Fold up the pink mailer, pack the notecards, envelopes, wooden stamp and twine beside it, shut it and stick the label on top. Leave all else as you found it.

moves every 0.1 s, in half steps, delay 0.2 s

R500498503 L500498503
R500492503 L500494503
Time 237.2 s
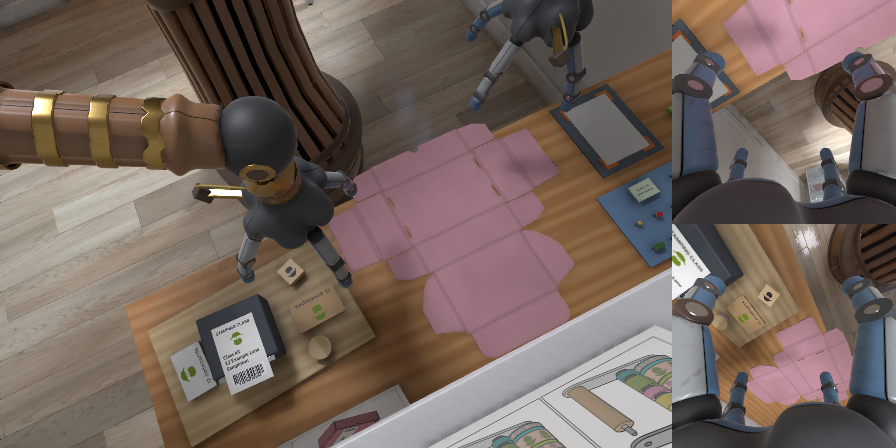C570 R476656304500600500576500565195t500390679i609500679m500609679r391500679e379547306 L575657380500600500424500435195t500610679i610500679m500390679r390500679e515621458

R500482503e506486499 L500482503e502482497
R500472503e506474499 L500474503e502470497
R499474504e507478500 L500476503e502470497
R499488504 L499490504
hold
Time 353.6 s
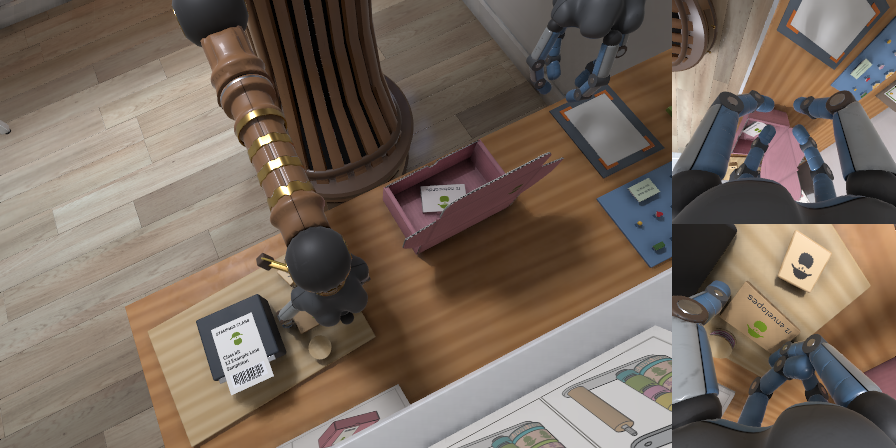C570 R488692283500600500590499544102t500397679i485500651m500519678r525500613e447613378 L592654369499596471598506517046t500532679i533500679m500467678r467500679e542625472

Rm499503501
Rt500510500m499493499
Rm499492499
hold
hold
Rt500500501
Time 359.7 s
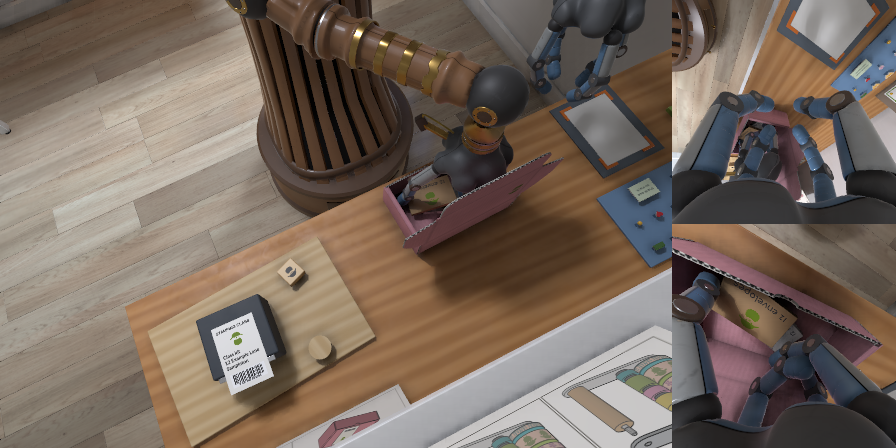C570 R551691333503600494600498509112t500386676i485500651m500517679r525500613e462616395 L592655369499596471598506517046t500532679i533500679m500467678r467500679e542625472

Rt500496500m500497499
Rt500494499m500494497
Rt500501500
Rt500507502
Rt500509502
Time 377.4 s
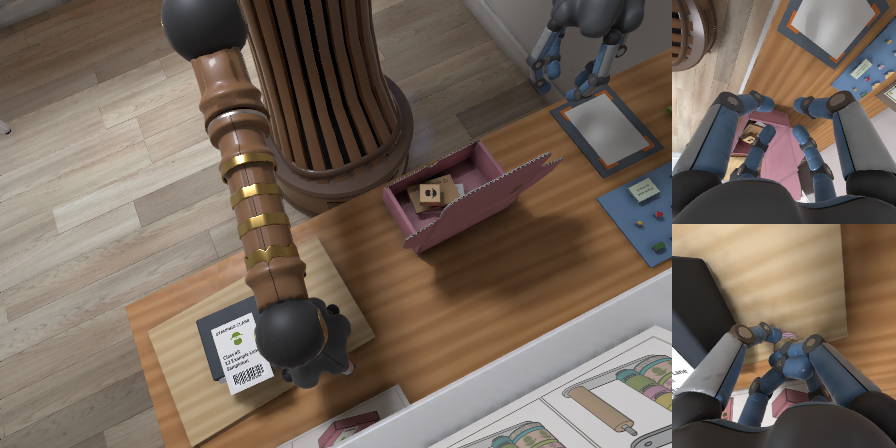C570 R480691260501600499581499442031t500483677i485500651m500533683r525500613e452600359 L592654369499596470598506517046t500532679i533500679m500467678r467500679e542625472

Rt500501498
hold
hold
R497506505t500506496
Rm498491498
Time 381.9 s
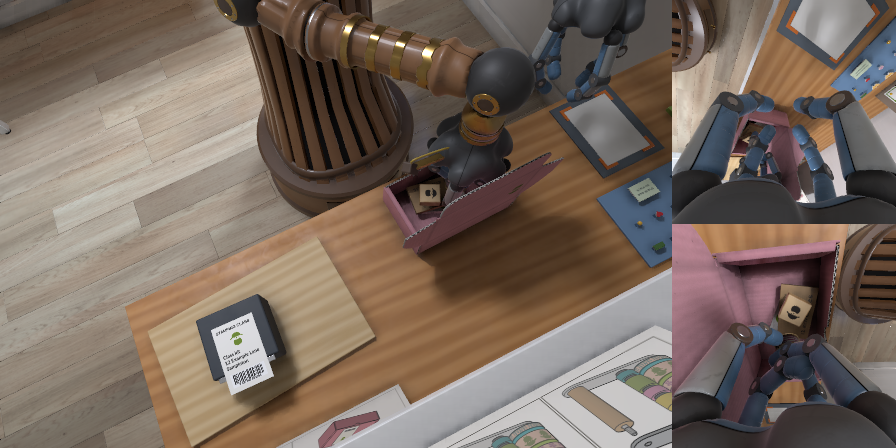C570 R546680332500600497540503592032t500484673i485500651m497536689r525500613e458616391 L592655369499596471598506517046t500532679i533500679m500467678r467500679e542625472

R496516501
R496504501
hold
hold
Rt500490498m505508500
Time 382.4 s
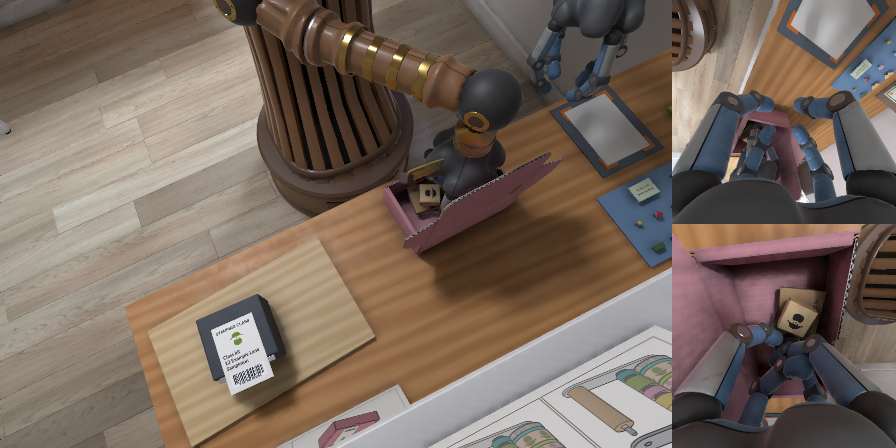C570 R546687331501600497540502592032t500484673i485500651m496536689r525500613e458616392 L592655369499596471598506517046t500532679i533500679m500467678r467500679e542625472

Rt500486502m508508500
Rt500486502m511508499
Rt500486501m505508499
Rt500493499m499508499
Rt500499498m495507499
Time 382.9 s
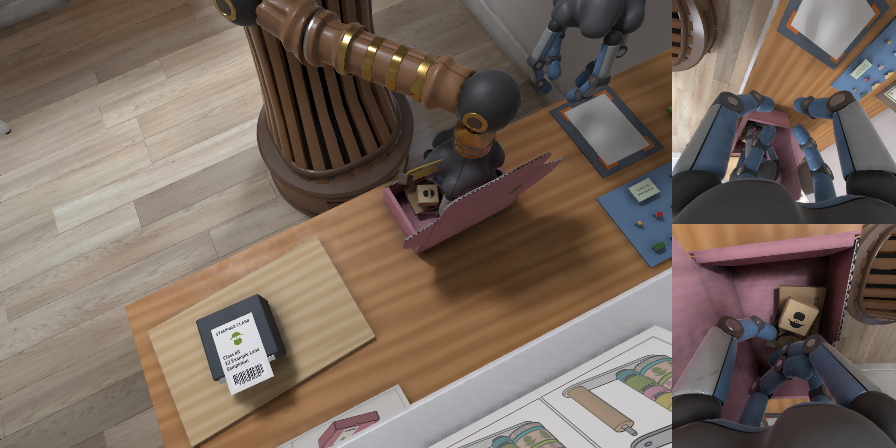C570 R545687331501600497540502592053t500470674i485500651m505543688r525500613e458616392 L592655369499596471598506517046t500532679i533500679m500467678r467500679e542625472

Rt500508495m495501498
Rt500506498m497496497
Rt500497506m499494497
Rt500494509m500493497
Rm500493496
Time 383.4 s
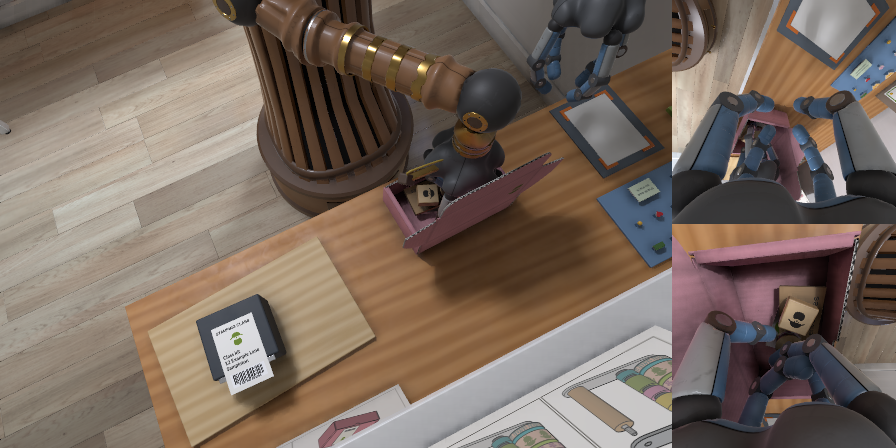C570 R545687331501600497540502592055t500471671i485500651m500546685r525500613e458616392 L592655369499596471598506517046t500532679i533500679m500467678r467500679e542625472

Rm500493496
R498494501m500494496
R497470505498502500500
R492444508499506498500m500498499
R480428514494522492500t500501499
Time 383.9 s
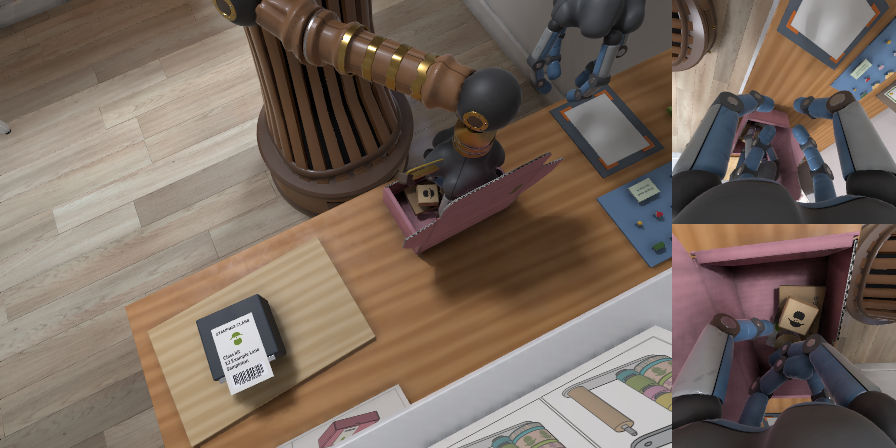C570 R545686331501600497540502591051t500465679i485500651m500536679r525500613e458616392 L592655369499596471598506517046t500532679i533500679m500467678r467500679e542625472

R467424517488538489500t500503498
R456424522485552486500t500503498
R456430522485556484500t500503498
R472456514490538491500
R489486504
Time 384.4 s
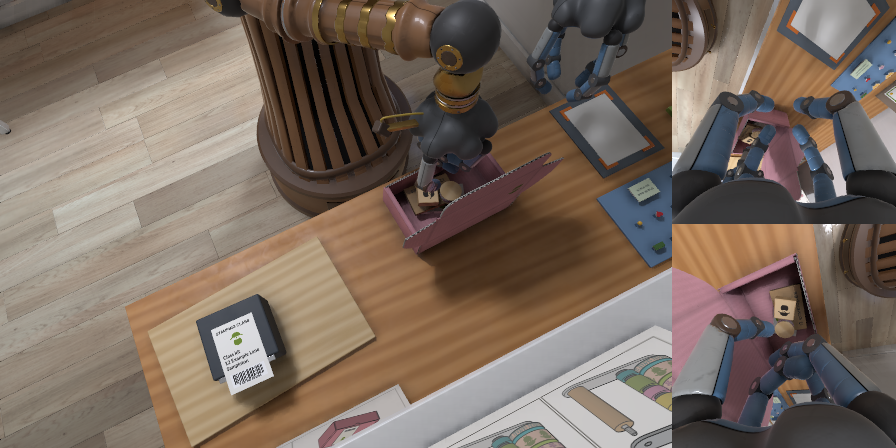C570 R538666335509599485567505574047t500468677i485500651m500535679r525500613e450620402 L592655369499596471598506517046t500532679i533500679m500467678r467500679e542625472

R498500500
R500500500500500500500
hold
R492494500500498500500t500502503i522500519m500498500r486500535 L494496501500502500500t500498500i497500500m500502500r502500500
R469478482497488497500t500504503i540500528m500492500r450500566 L478484480498514493500t500495500i495500500m500504500r505500500
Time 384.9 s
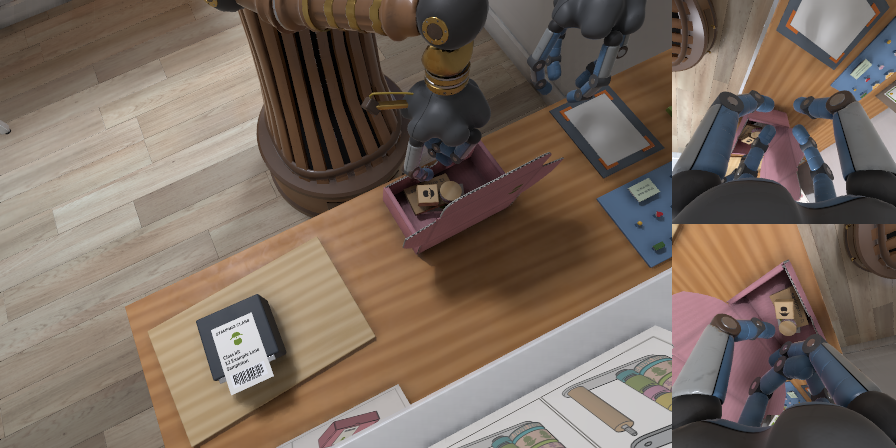C570 R536663336509598481575505565046t500469676i485500651m500535679r525500613e447622407 L593655368499596471598506517046t500532679i533500679m500467678r467500679e542625472

R447462463491476494500t500506502m500490500 L463472456495528486500i495500500
R435456456489470493500t500509498i510500505m500490496r466500533 L453466446495534485500t500495500i495500500m500504500r505500500
R433454455491468496500t500503499i506500502m500496500r484500509 L453466446495532486500t500496500i496500500m500504500r504500500
R433454453491468496500 L460470445494530490500t500499500i499500500m500501500r501500500
R438454450491470494500t500498502 L468476443493528494500t500494497i490500495m500509496r510500495
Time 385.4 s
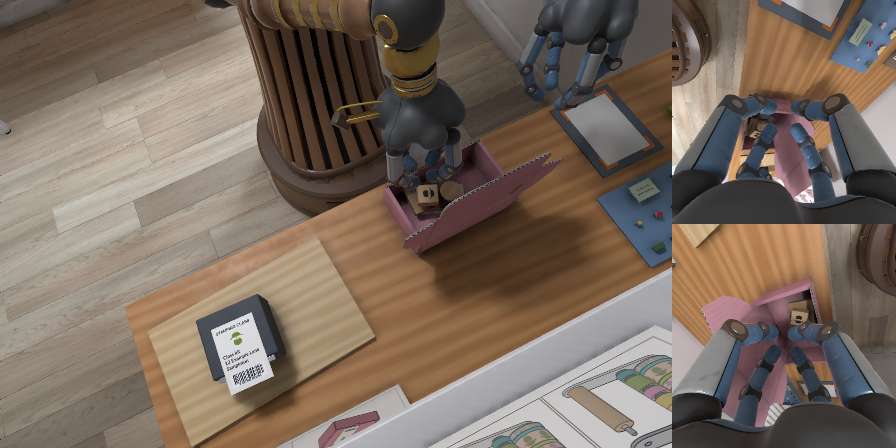C570 R525655328517596478562507578027t500478678i520500677m500524677r480500677e443623410 L585649359501595468600498496035t500526679i527500679m500471679r473500679e543624469

R451460445496472491500i502500501 L483482440495524503500t500499500i499500500m500502500r501500500
R470468437505474489500 L494488439500518510500t500496499i494500498m500506498r506500498
R498482432513482489500t500499500 L509496438502512517500t500492496i488500494m500512494r512500494
R523494431522488487500 L516502440503508523500t500502501i503500501m500499501r497500501
R536502437526492488500 L520504443502506525500
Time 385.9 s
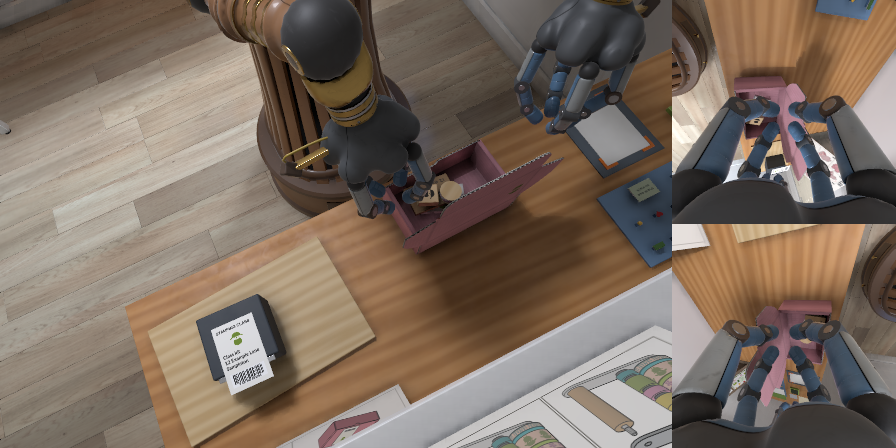C570 R513645313531594482540504592029t500476679i525500679m500525679r476500679e440623407 L579644342493594466597498474024t500522677i521500677m500478677r479500677e549623456

R538504445524494487500 L520504449501506523500r491500505
R522500470514496491500 L513500470501504515500
Li501500501
R499496506
R499498506498502500500
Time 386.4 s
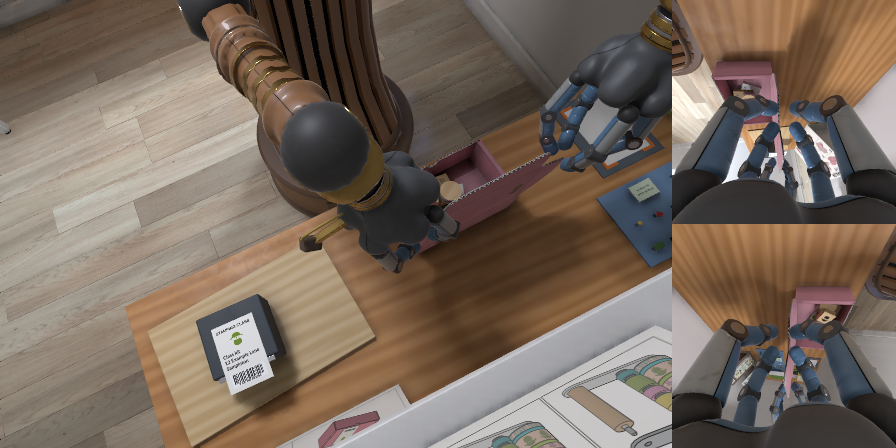C570 R521645299540592502533483593030t500475679i525500679m500525679r476500679e446616385 L583646329474592470594517469029t500524679i525500678m500476678r475500679e559617440

hold
hold
R500502498 L502502499
L502502499
hold
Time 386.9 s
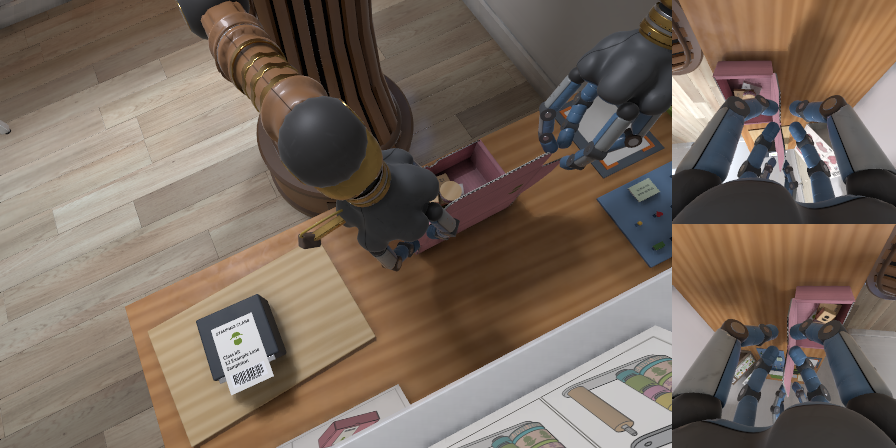C570 R521645300540592501534484593030t500475679i525500679m500525679r476500679e446616385 L582646330474592469594516470029t500525679i525500679m500476678r475500679e559618440

R500498502
hold
hold
R497516505499496498500 L497516505496500499500
R496534507497494497500 L496532509495500497500
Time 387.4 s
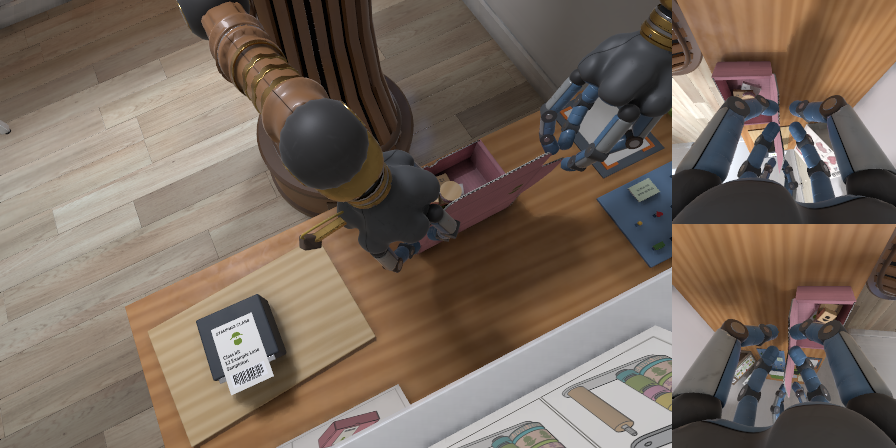C570 R522646299540592501534484593030t500475679i525500679m500525679r476500679e446616385 L583646330474592469594516470029t500525679i525500679m500476678r475500679e559617440

R496538507 L495538511
R499534506498500500500 L499534506
R499536504498500500500 L499536504
R500534502 L500534502
R498520501 L500520502
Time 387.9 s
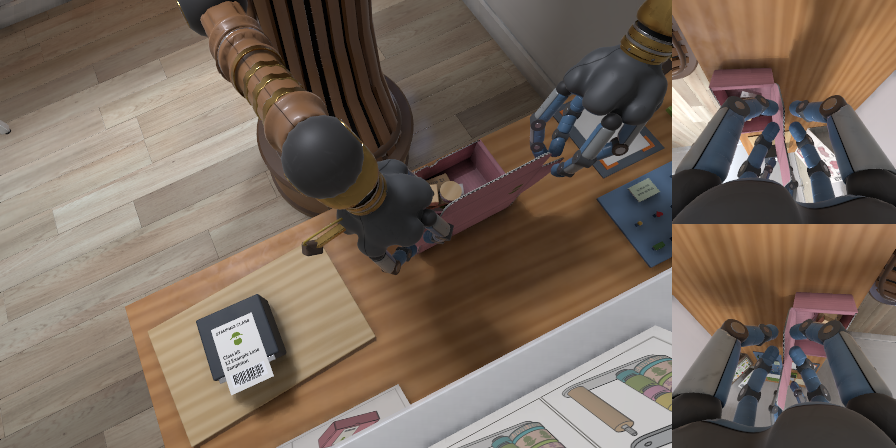C570 R521654300541591501531485594030t500475679i525500679m500525679r476500679e445617389 L582654331475591467594514469029t500525679i525500679m500476678r475500679e557619445

hold
hold
hold
hold
hold
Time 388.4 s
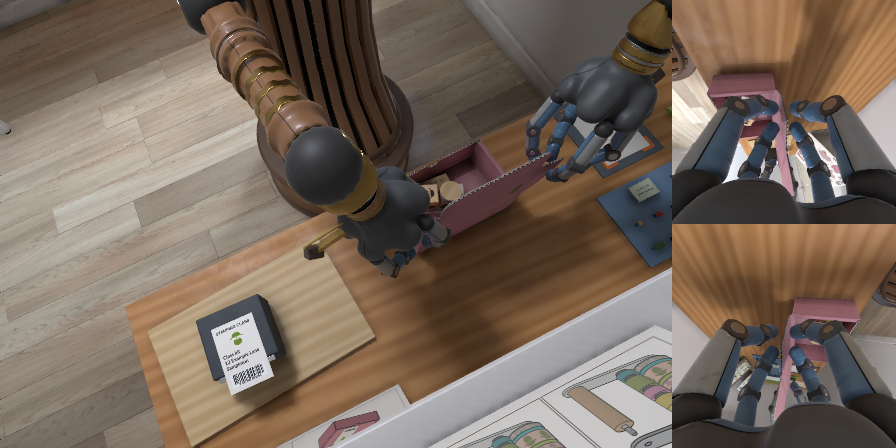C570 R521658300541591500531486594030t500475679i525500679m500525679r476500679e444618390 L582658331475591467594514469029t500525679i525500679m500476678r475500679e556620446

R500498502 L498496501
R499496504 L497494503
hold
hold
hold
Rt500503500i498500500m500498500r502500500 Lt500498500i498500500m500501501r503500500
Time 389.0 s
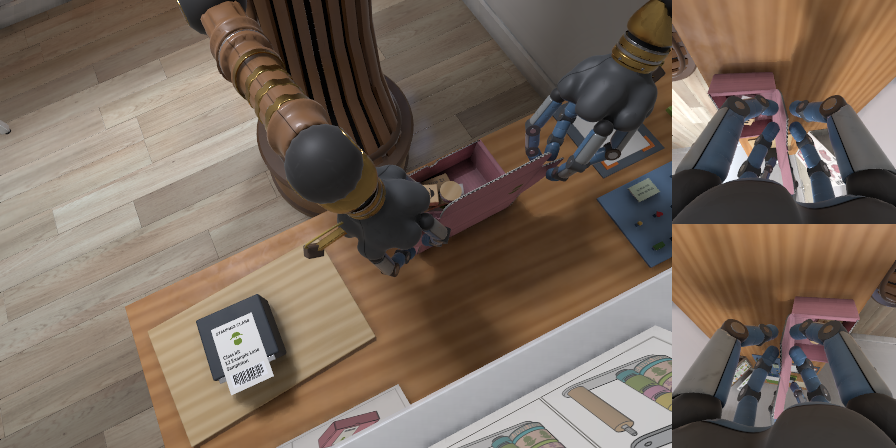C570 R521658301541591500531486594030t500475679i525500679m500525679r476500679e444618390 L582658331476591467594514469029t500525679i525500679m500476678r475500679e556620446

Rt500506500i495500500m500495500r505500500 Lt500495500i495500500m500504501r505500500
Ri495500500m500495500 Lt500495500i495500500r505500500
Rt500506500i494500500m500494500r505500500 Lt500495500i495500500m500506500r506500500
Rt500506500i494500500m500494500r505500500 Lt500495500i494500500m500506500r506500500
Rt500506500i494500500m500494500r505500500 Lt500495500i494500500m500506500r506500500
Rt500506500i494500500m500494500r506500500 Lt500495500i494500500m500506500r506500500
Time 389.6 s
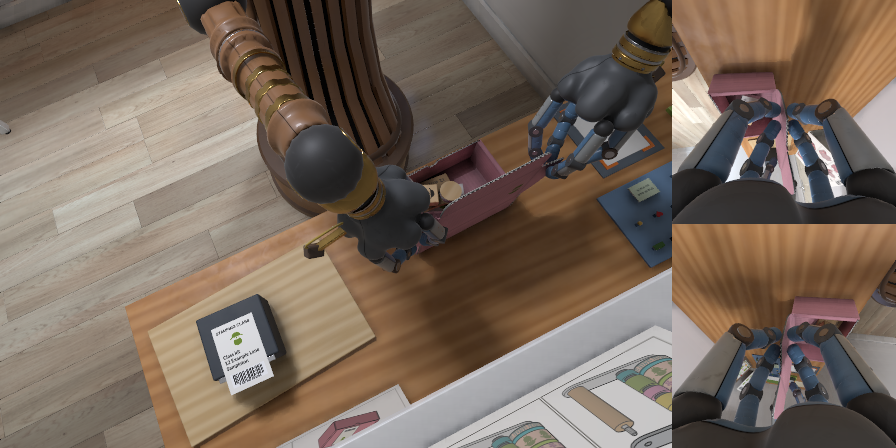C570 R521658301541591500531486594017t500482679i519500679m500519679r481500679e444618390 L582658331476591467594514469018t500518679i519500679m500481679r481500679e556620446

Rt500506499i494500499m500494499r506500499 Lt500495500i494500499m500507499r506500499
Rt500501499i499500499m500498499r506500499 Lt500499499i498500498m500503498r503500498
Rt500504498i494500497m500494497r504500498 Lt500495497i492500495m500509495r508499495
Rt500509495i487499493m499488493r510500494 Lt500491494i486500492m500515491r515499491
Rt500513492i481499489m499482489r516501489 Lt500488493i482501490m499518489r518499489
Rt500514492i481499489m499481489r517501489 Li484501490
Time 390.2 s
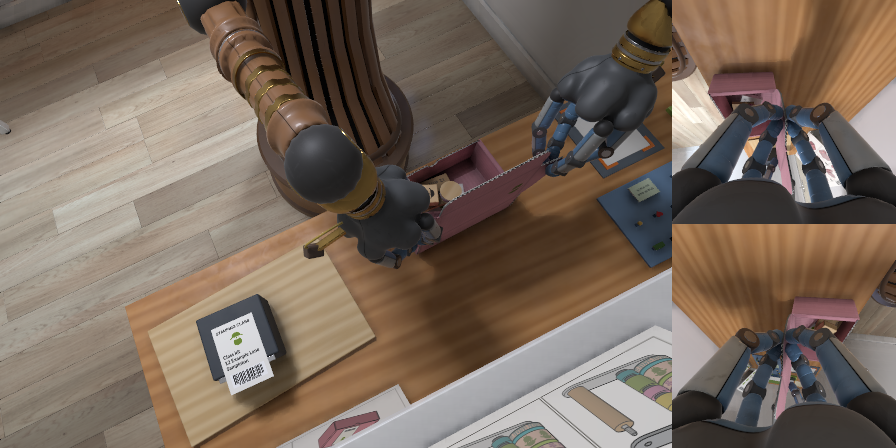C570 R521658301541591500531486594007t500487680i514501680m501514680r487500679e444618390 L582658331475591467594514469007t500514679i513500678m500487679r487501679e556620446

Ri482498489
Rt500512493 Li485502491
hold
R497498503500502500500 L500498502500498500500
R496498509500520500500 L494498507500480500500
R494498515498542500500 L489498512498460500500
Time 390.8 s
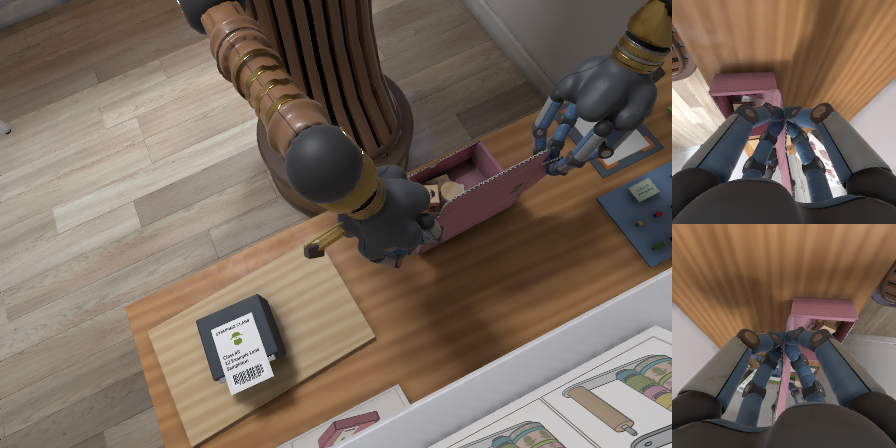C570 R521658301541591501531485594004t500489679i512501679m501512679r488500678e444618390 L582658331475591467594514469005t500513678i512499678m500488678r488501678e556620446

R493496521498550500500 L484498517499450498500
R494496525498552501500 L481498518499448498500
R498498524498552501500 L480500514500448500500i485502491m497516490r516498490
R501500521500552500500 L481500512500448500500
R506500520502552499500 L481500510500450502500
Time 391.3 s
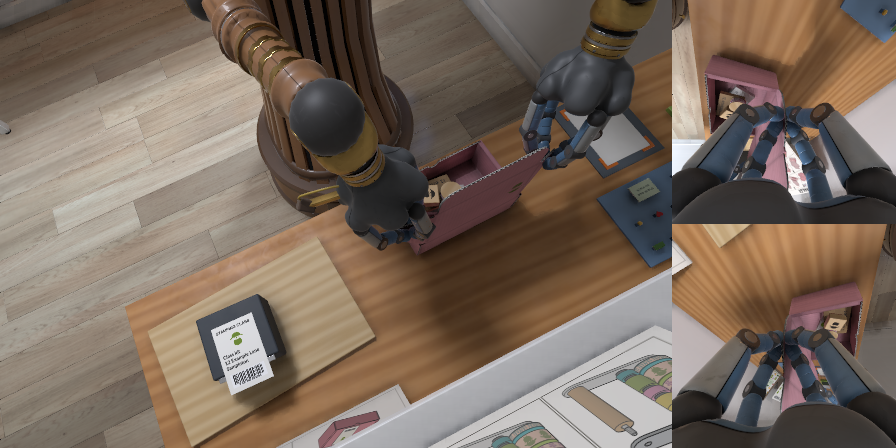C570 R520658305537591484565487575004t500488679i512500679m502512679r489500678e442621401 L579658334491591460599513508005t500513678i512500678m501488678r489501678e550622454

R505500522505552495500 L479500509501450506500
R507498522508552494500i482498489m497483489r515501491 L478500507502450511500
R507498522510552494500 L478498505501450513500
R510498519510550492500 L477498503499450514500
R512498519511550490500 L477500503499450514500t500488493i486503492m496516491r515498491
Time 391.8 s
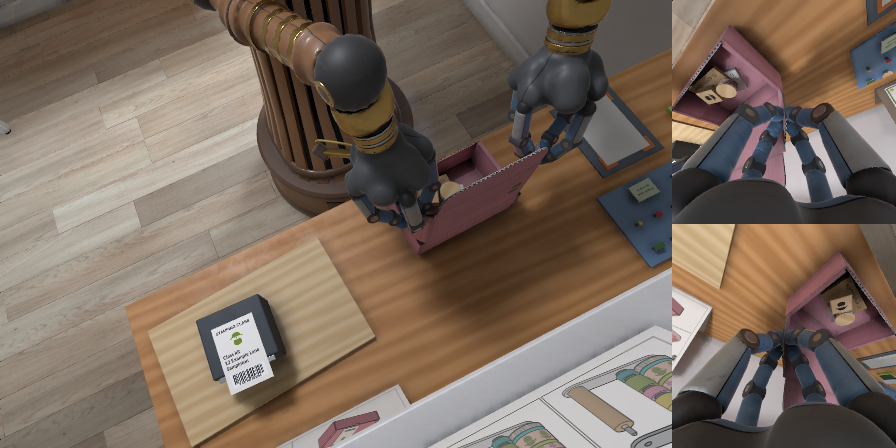C570 R521658309529591472592481534004t500488679i512500679m501512678r489500678e440623409 L575658336505592460583519553005t500513678i512500678m501488678r489501678e545624460

R514498518511550490500 L475500500499452512500
R517498516510550492500 L476500498499452512500
R517498514508550492500 L479500495497450514500
R515498514507548489500i483497489m497483490 L481500495495452511500
R504504519495530486500 L480504506487470503500
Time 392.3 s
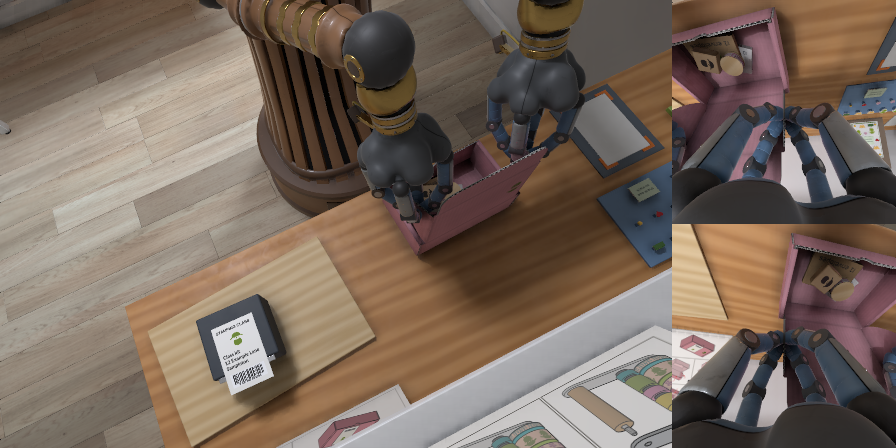C570 R524658313522592468595473486004t500489679i512501679m501512678r488499678e442623410 L570658336512592463546528584005t500513678i512500678m500488679r489501678e544624460

R494510525481510485500 L483510521477490492500
R486514532473502485500 L482516531472500487500
R484514531469500484500 L482516531471502485500
R487518528469498484500i483496489r515502491 L485520527471502485500
R488522524469498484500 L488524524469500484500i486505491m496516489r515497491
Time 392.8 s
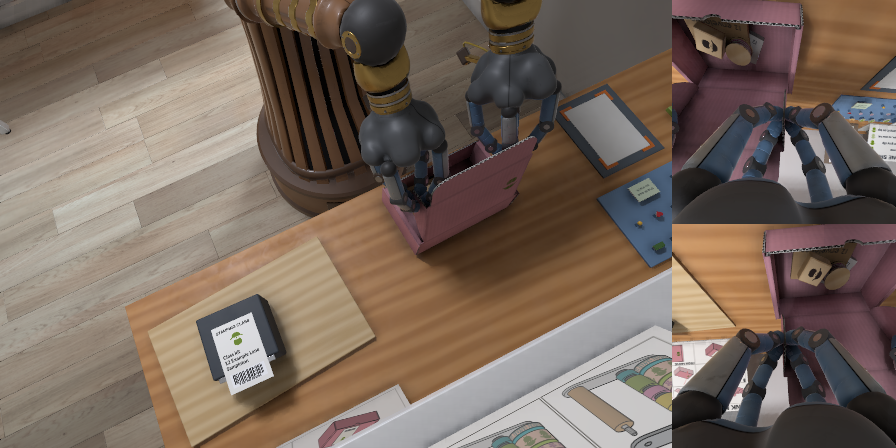C570 R524660318526584453586458472004t500489679i512501679m500512679r488499678e436624422 L566660339522584451531542585005t500512678i512500678m500488679r489501678e539625472

R489522522469500484500 L489526522469500484500
R490524524469500484500 L489526522471502485500
R491526522469498484500 L489528522471502485500
R489526522468498486500t501513493i483495490 L489530520469500484500
R489528520468500486500 L491530519469500484500
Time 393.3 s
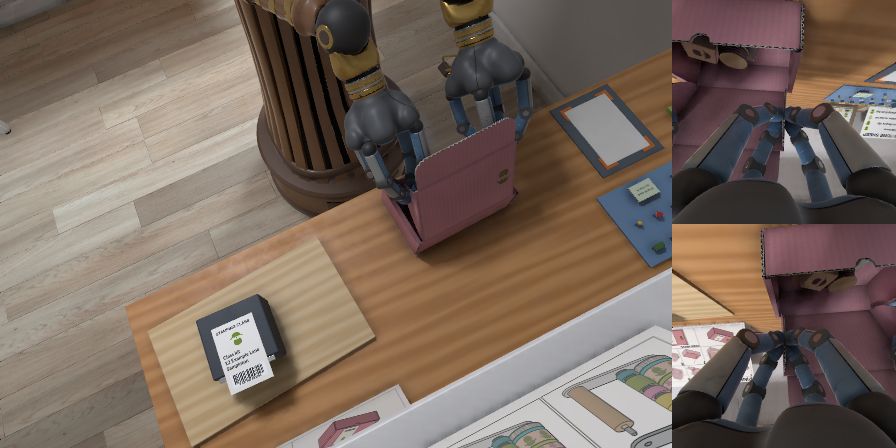C570 R521665324536564432580441486003t500489679i512501678m500512679r488500678e422623442 L564665344532564431538558572005t500512678i512500678m500488678r489500678e533622495

R491528519471500485500 L491530519471502485500
R497518514482498490500 L491522512480502491500e476492521
R500506508493498496500 Le492496506
Re496498499
R500500502
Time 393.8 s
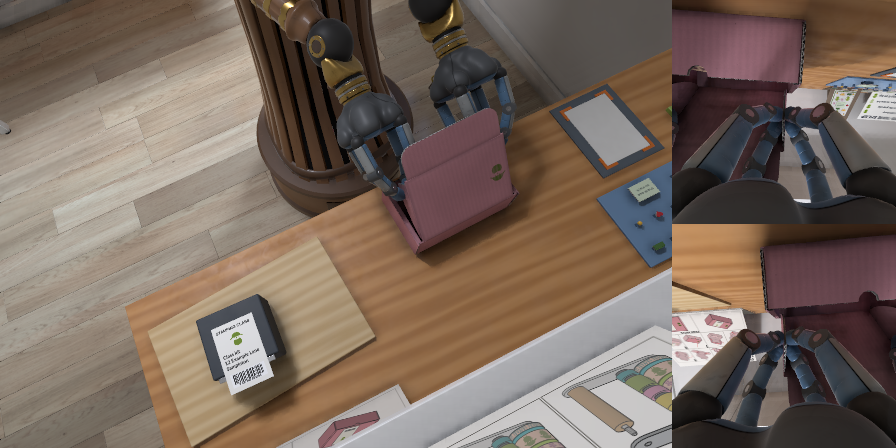C570 R520671327542544421573431501003t500489679i512501679m501512679r488500678e418620455 L562670348537543418545569557004t500512678i512500678m500488678r488501678e526619507

hold
Lt500491495i489504494m496514492r513498493
Lt500497498i496502498m498505497r505499497
Rt501513492i483494489m497482489 Lt500501500i501500500m500499500r499500500
Lt500501500i501500500m500499500r499500500
Lt500502500i502501500m500499500r498500500
Lt500502500i502501500m500498500r498500500
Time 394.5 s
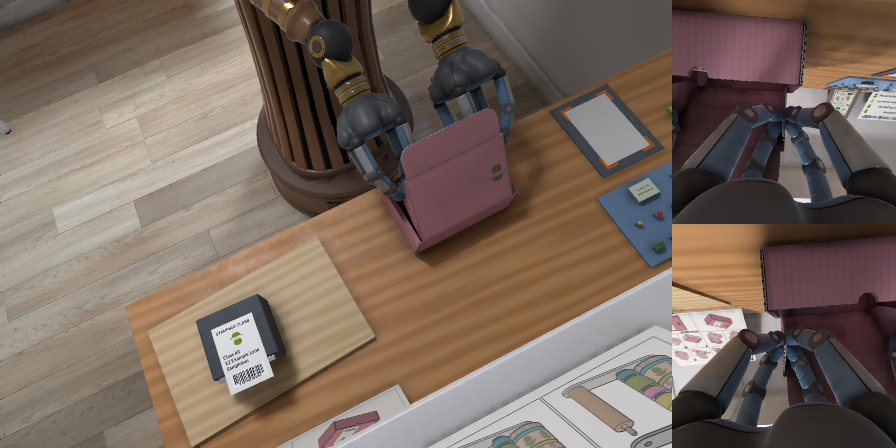C570 R520671327542544420573431501003t500489679i512501679m500512679r488500678e418620455 L562671348537543418545569557008t500513678i513499678m500486679r487501678e525619507

Lt500505500i505501500m500495500r494500500
Lt500508500i507501500m500493500r492499500
Lt500508500
Lt500506500i504500501r497499500
Rt501513493i483493490r514503492
